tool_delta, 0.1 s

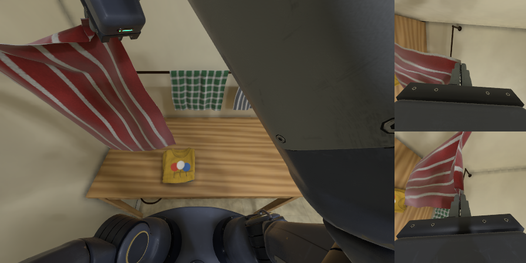R -163 41 272, -61 50 61, -29 -86 41, 2. L -454 41 267, -8 42 90, -4 -91 42, 2. Base. Head 0 49. Camera 1597, 0 75 66, 100 0 0

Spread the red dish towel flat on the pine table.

R500500500500500500498 L500500500500500500498 B500500500 E499500
